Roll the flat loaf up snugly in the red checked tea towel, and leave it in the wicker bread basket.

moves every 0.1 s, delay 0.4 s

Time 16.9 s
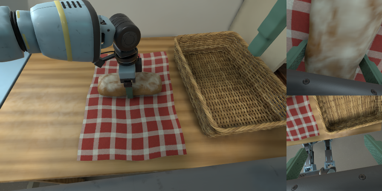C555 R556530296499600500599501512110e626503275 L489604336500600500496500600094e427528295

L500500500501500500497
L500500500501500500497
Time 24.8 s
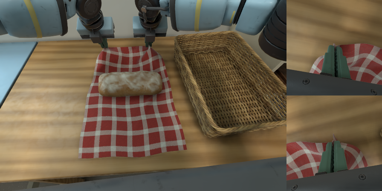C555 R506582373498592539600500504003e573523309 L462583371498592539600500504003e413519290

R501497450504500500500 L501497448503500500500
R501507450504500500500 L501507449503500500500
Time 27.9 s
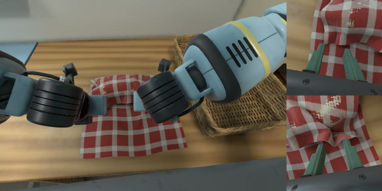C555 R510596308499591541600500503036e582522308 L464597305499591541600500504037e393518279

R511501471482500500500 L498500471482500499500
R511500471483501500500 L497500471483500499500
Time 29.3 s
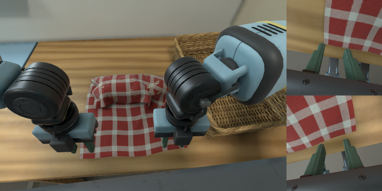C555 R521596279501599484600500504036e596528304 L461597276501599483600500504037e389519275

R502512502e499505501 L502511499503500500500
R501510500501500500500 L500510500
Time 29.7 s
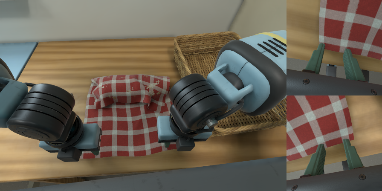C555 R524603281500600498600500504036e596530305 L464603275500600498600500504037e392520279

hold
hold
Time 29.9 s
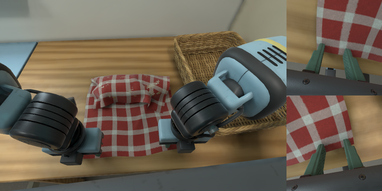C555 R525605281500600499600500504036e596531305 L464605275500600500600500504037e393522279

R499504500500500500490 L502503500499500500490
R498504500500500500490 L503503500499500500490
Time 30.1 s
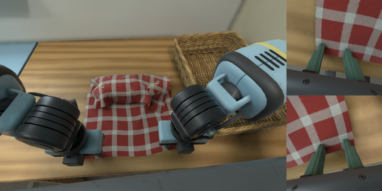C555 R525606281500600500600500504035e596532305 L464606275500600501600500504037e393522280

R496504500500500499490 L504503500500500500490
R496504500500500499490 L504503500500500500490
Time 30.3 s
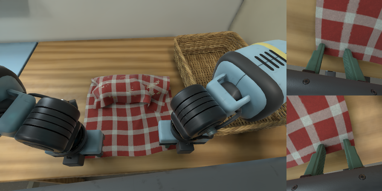C555 R525606281500600500600500504035e596532305 L464606275500600501600500504037e393522280

R495504500500500500490 L505503500499500500490
R495504500500500500492 L506503500499500500491
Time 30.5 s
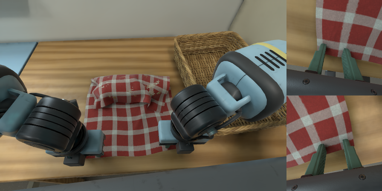C555 R524606281499600500600501504026e596532305 L465606275500600500600500504027e394522280

R495503500500500499493 L505503500500500500494
R496503500 L504503501
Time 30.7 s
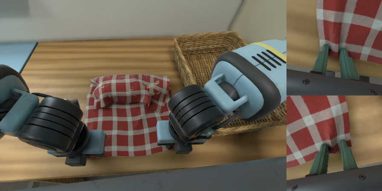C555 R523606281500600500600500504016e594532306 L466606275500600501600500504017e395522281

R496503500500500500495 L504503501
R496503500 L504503500
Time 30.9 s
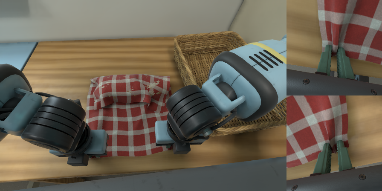C555 R522606281500600500600500504008e593532306 L467606275500600500600500504009e396523282

hold
hold
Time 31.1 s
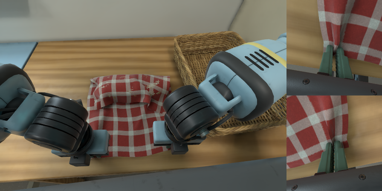C555 R521606281501600500600499504004e592532306 L468606275500600500600500504008e397523282

hold
hold
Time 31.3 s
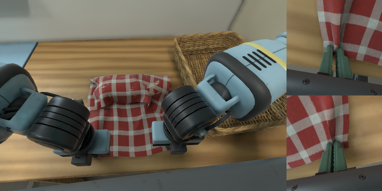C555 R520606281500600500600500504002e591532307 L469606275500600500600500504008e398523283

R499491505495500500500 L500489505495500499500
R499478510491500500500 L500474511491500499500
R500465514489500500500 L500461516490500500500
R500458517489500500500 L500454519489500500500
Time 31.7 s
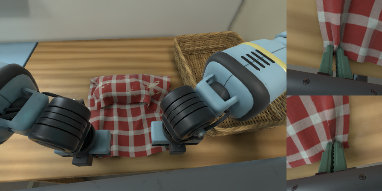C555 R520606281500600500600500504002e591532307 L469606275500600500600500504008e398523283

R500455522492500500500e507479495 L500452523492500499500e498479492
R499457525495500499500e503478495 L500454527496500499500e501479494
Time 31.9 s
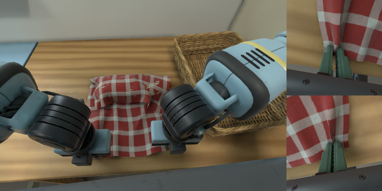C555 R520603282500600496600500504002e593530306 L469602276500600496600500504008e396520281

R499460529 L499457532498500500500e504484497
R499465534499500500500 L499462537e508489501
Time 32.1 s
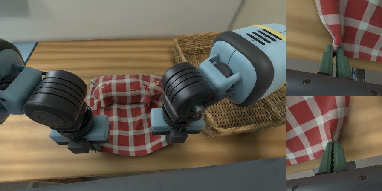C555 R520595285500599488600500504002e596526304 L469593280500599488600501504008e395516279

R499471539499500500500 L499469543499500500500e512490504
R499476544499500500500 L498475547499500500500
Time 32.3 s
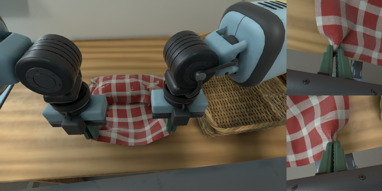C555 R520585290500599483600500504002e597521303 L469583285501599483600500504008e395511278

R499484546 L498484550
R499491548499500500500 L498492553499500500500
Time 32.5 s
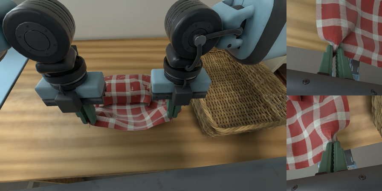C555 R520576297501598482600500504002e597518303 L468574293501598482600500504008e396509278

R498500549 L499501554e526508516
R498508549 L499509553e528510516
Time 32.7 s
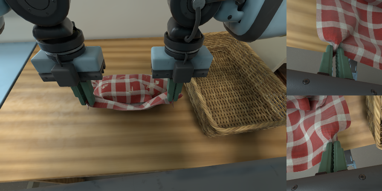C555 R519570306501598481600500504002e595517303 L468568303501598481600500504008e399507280

R498516547500500500500 L498518550500500500500e531515518
R497522544499500500500 L498524547
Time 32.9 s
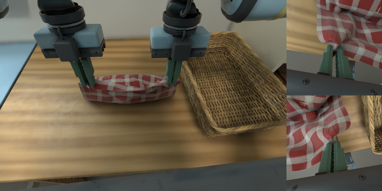C555 R519567316501598480600500504002e592517304 L467564313501598480600500504008e404509283

R496527537 L498529542500500501500
R496528531 L499531534
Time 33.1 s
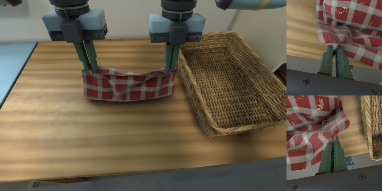C555 R518567327501598479600500504002e587519306 L467565325501598479600500504008e411511286

R496527523500500500500 L499531526500500500500
R496526518 L499529520
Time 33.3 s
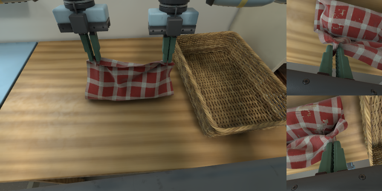C555 R518571337500598478600500504002e581522308 L467569336501598478600499504008e417515290

R496526514 L499528516
R496526512500500499500 L500528513500500501500
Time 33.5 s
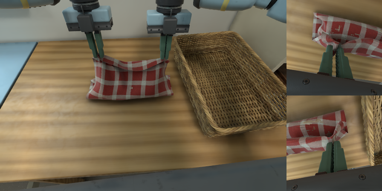C555 R517577345501597477600500504002e576525309 L466575344501597477600500504008e424520293

R496525509 L500528510
R496522506499500500500 L500525507500500500500
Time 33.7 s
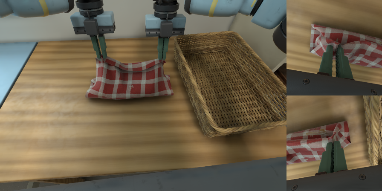C555 R516582349501597477600500504002e572529310 L466581349501597477600499504008e429525295

R498513503 L499515504
R499505501
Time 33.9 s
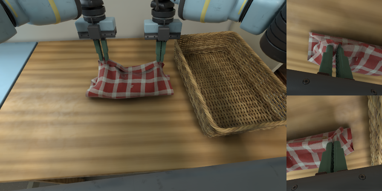C555 R515588352501597477600500504002e568532310 L466587352501597477600500504008e434529296

hold
hold
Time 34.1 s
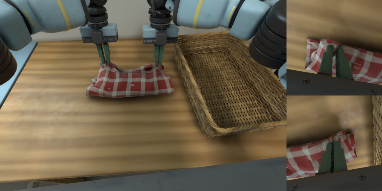C555 R514593354501597476600500504002e565535310 L466593354501597476600500504008e437533296

R500500501500500500540 L500500501500500500540
R500500502500500500540 L500500502500500500540
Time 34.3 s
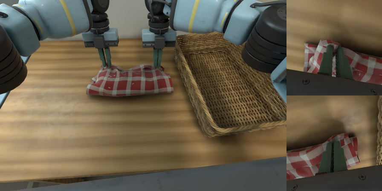C555 R514595354501597476600500504002e565536310 L466596354501597476600500504008e437534296

R500500502500500500540 L500501502500500500540
R499500503501500500540 L500501502500500500540
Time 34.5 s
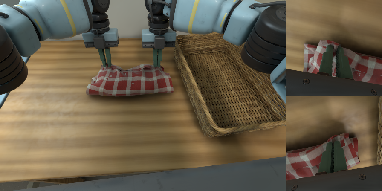C555 R514595355501597476600500504002e565536310 L466595355501597476600500504008e437534296

R494501511505500500540 L500501506502500500540
R488499519510500500540 L500500511506500500540
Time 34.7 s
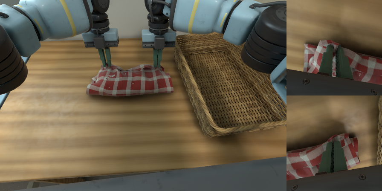C555 R514595355501597476600500504012e564536310 L466595355501597476600500504017e438534296

R488486517513500501540e497485501 L500495517510500501540
R491470511513502501533 L499487519512500501529e492484498
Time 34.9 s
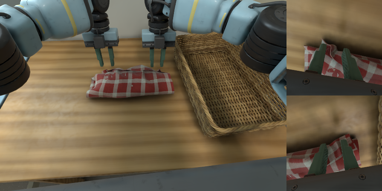C555 R514595355501597476600500504041e564536310 L466596355501597476600500504046e439535296

R492462500510511500500 L499471511512500500500
R490465490507520499500 L496458500509500500500
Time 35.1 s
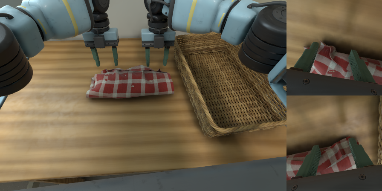C555 R512596358501598481600500504070e561535310 L466596357501598478600500504074e439535296

R487478485505526499500 L487459486506500500500
R485493484502530499500 L478468475504500500500
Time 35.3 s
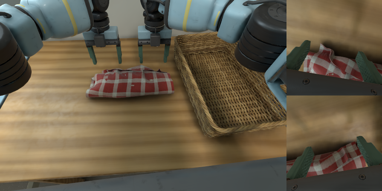C555 R510591362500600491600500504099e563530310 L466594361500599486600500504103e438532296

R484502483500532500500 L469478468e444476479
R484504483500533500500 L465485464e447479475
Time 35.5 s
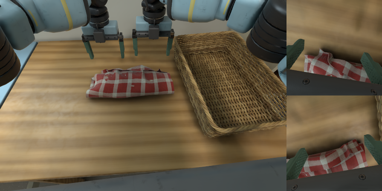C555 R507583361500600497600500493110e565525309 L465587362500600495600500504110e431525295

R485504482500533500500 L464488461e449485472
R484504482500533500500 L464488461
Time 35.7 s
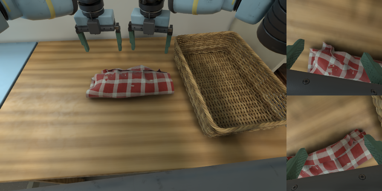C555 R505579358500600500596500473110e565523309 L462579359500600499600500504110e420519292

R484505482500533500500 L463488461
R485505482500533500500 L463488461
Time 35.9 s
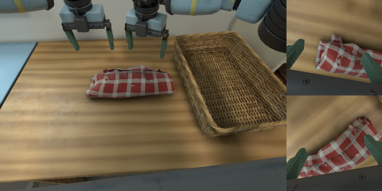C555 R501580354500600500587500450110e565522309 L455574351500600501600500504110e408514286

R485505482500533500500e492495499 L464488461
R485504483500532500500e492493498 L465489463
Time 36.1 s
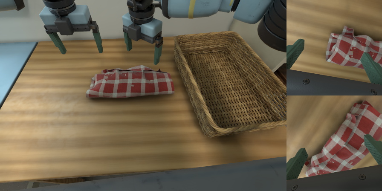C555 R498581350500600500572500431110e564522309 L447572343500600501600500504110e398511280

R487503486500528500500 L471491469e474498469
R490503489500522500500 L478494477
